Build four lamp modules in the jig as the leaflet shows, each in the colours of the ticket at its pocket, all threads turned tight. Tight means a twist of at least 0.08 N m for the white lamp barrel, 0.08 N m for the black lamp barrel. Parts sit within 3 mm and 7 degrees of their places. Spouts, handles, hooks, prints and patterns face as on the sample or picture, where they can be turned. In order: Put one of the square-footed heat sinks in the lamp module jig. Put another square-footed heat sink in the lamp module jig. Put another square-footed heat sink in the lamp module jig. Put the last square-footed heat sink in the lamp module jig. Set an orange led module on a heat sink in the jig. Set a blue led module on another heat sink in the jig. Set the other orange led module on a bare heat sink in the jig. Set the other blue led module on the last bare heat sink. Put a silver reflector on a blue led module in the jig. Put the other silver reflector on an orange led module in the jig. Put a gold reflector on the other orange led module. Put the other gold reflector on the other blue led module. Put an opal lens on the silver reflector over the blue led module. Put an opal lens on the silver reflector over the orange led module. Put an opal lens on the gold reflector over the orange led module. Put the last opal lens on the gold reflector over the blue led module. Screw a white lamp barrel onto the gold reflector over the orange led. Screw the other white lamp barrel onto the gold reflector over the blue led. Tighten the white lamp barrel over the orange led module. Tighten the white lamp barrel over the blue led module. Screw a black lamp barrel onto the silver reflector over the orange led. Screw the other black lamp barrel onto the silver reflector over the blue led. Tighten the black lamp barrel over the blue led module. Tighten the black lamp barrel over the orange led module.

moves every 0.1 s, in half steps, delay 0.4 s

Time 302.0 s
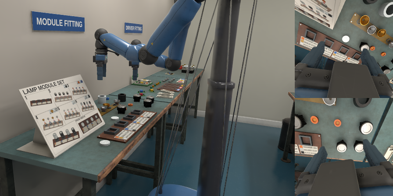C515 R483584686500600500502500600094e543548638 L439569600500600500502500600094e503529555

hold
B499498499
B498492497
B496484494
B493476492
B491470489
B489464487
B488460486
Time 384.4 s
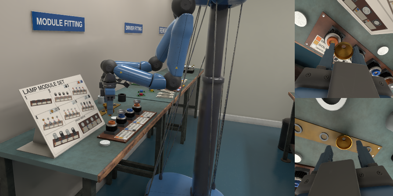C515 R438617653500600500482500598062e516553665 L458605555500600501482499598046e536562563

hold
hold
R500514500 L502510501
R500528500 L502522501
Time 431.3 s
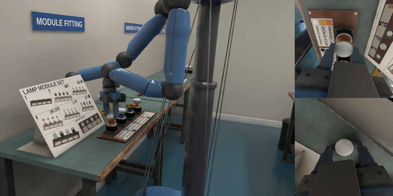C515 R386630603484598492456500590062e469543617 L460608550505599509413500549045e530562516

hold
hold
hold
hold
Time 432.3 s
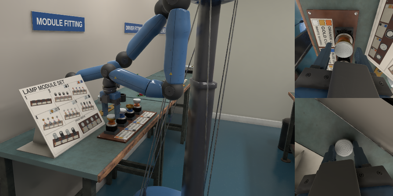C515 R386630603484598492457500590045e469543617 L460608550505599509413500549061e530562516

R538420518499498502500 L500470449495586504500
R561428526498496503500 L499486426497590505500
R579448527498496503500 L500498417499590506500
R590466524499496502500 L501506415499588506500
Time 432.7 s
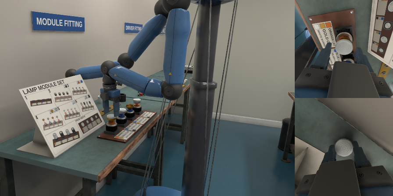C515 R387621604484598492456500590045e475548618 L460603549505600506432499573061e529562516

R598480511 L499508423499586506500
R603486498500498500500 L498506436499582506500
R603486481501500498500 L497504457498564503500
R600486468 L499504474499542502500
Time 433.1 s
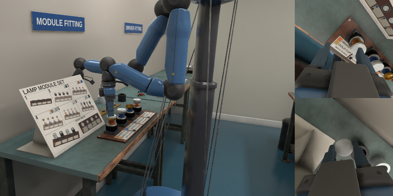C515 R401607609482598490454500589045e493557622 L459600533503600502492499600074e534562515

R595488456500500496500 L501502487499520502500
R591490447501500494500 L500500496499506502500
R586492436502502497500
R580494431501502498500 L499500502500500500500
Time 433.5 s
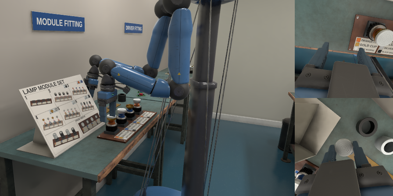C515 R423603607482598491453500588045e513561623 L459601521501600500545500590074e536562516

R575496426499502497500
R573498422 L500500500
R571498418498502499500
R568500419498502499500
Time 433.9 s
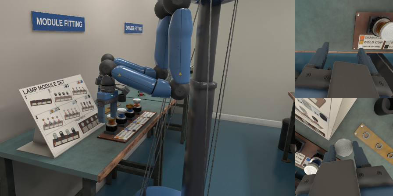C515 R442601594484598492454499589045e526562625 L459601520500600500550500587074e537562516

R559500426498502499500
R550500439498502499500
R535500456
R521500473
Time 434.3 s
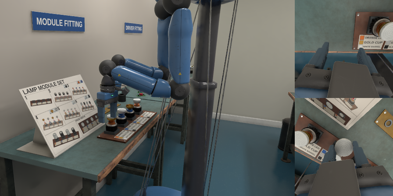C515 R458600578484598493455499590045e529562629 L459602520500600500550500587074e537562516

R508500486
R503500495
hold
hold
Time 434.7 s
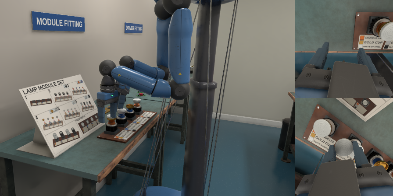C515 R467600566484598493456500590045e527562629 L459602520500600500550500587074e537562516

hold
R500492500e500490500 L500490500e500492500
R500476500e500474500 L500474500e500476500
R500460500e500462500 L500460500e498462499
R500454500e498458499 L500454500e498458499
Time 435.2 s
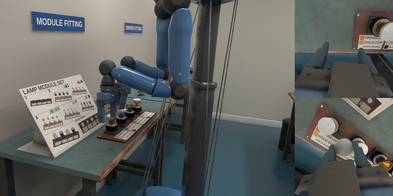C515 R468600565484598492456500590045e527562629 L459602520500600500550500587074e537562516

R500456500e498458499 L500456500e500458500
R500464500e502460501 L500466500e502460501
R500480500e502474501 L500482500e502474501
hold
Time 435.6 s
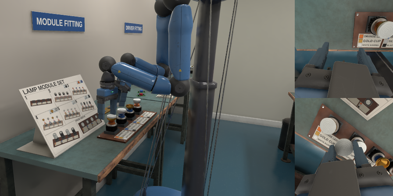C515 R468594565484598492456500590045e527555628 L459595520500600500550500587074e536555516

hold
R500500500
L500498500
hold
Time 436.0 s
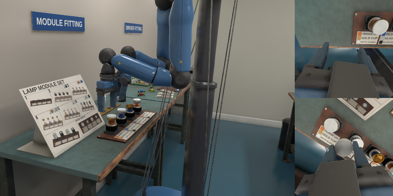C515 R468588565484598492456500590045e527549629 L459589520500600500550500587074e537549516

B500497494
B501490480
B502481463
B502473449
B502468440
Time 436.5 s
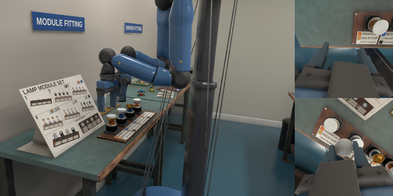C515 R468588565484598492457500590045e528549629 L459589520500600500550500587074e536549516

B502466436
B502468437
B501472443
B501478454
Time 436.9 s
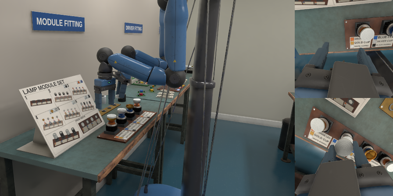C515 R467588583484599495468500595045e535549642 L452589539500600501560499580074e528549529

B501485469
B500494487
hold
hold
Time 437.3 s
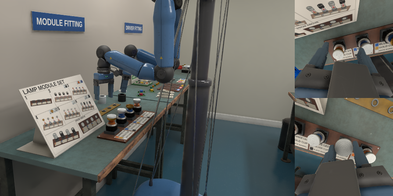C515 R470588612483598497486501599045e547549655 L447589572500600500574500568074e520549546

hold
hold
hold
hold
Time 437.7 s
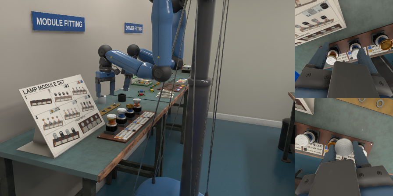C515 R471588617483598498490500599045e549549657 L447589578500600500576500565074e519549548

hold
hold
hold
R505506491 L497502512502500501500
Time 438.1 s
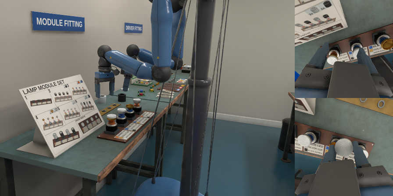C515 R471588617483598498490500599045e548549657 L447589577500600500576500565074e519549548

R511516485 L495504532
R520532474 L491508559504502505500
R527544462 L485514582506502506500
R528544461 L475518594509502505500
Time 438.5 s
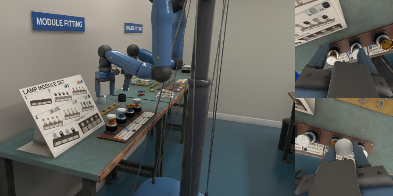C515 R471588616483598498490500599045e549549657 L447589578500600500576500565074e519549548

R525538466 L465522596509502505500
R517528475 L456528592508500507500
R511518485 L446532589508500507500
R506508494 L443532587509500508500
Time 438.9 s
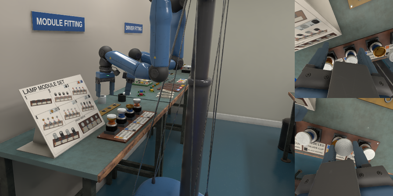C515 R476596610483598499490500599045e549549658 L444592592497600503577500564074e512549550

L442532584509498508500
L442534584508498507500
L442534584509500505500
L441532581508500507500
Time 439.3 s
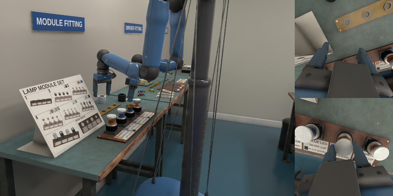C515 R479601605483598498490500599045e549549659 L434598612492599509577500564074e500548559

L442532580508498507500
L449528572508498507500
L456522560506500506500
L470516540505500503500
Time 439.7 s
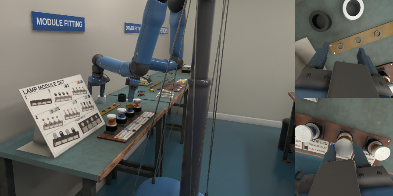C515 R479601605483598498490500599045e549549659 L422606631488598515577500564074e488544571

L481508524503500502500
L492504509
hold
hold
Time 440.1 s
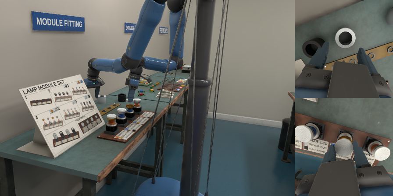C515 R479601605483598498490500599045e549549659 L411612645484597519576500565074e478537582

hold
L498514499
R500502500 L497528501
R500512500 L499536502
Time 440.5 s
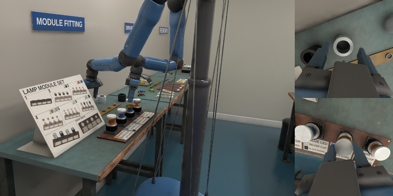C515 R479601605483598498490500599045e549549659 L410613648484597520576500565074e476536583

R502522501 L499536502
R502526501 L500530500
R502524501 L500522500
R502518501 L500514500
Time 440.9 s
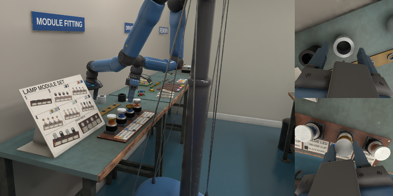C515 R479602605483598498490500599045e549549659 L410617648484597520576500565074e475535585

R500510500 L500508500
hold
hold
R501502498500500500517 L500500500500500500473
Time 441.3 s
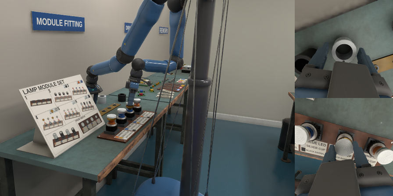C515 R479607605483598498490500599045e550549659 L410623648484597520576500565074e472533587

hold
hold
L500500500
R500500500
L500500500
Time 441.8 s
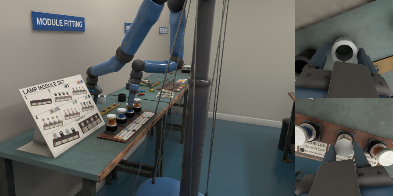C515 R479608605482598498490500599045e550549659 L410624648484597520576500565074e472532587

hold
hold
L500486500
L500470500
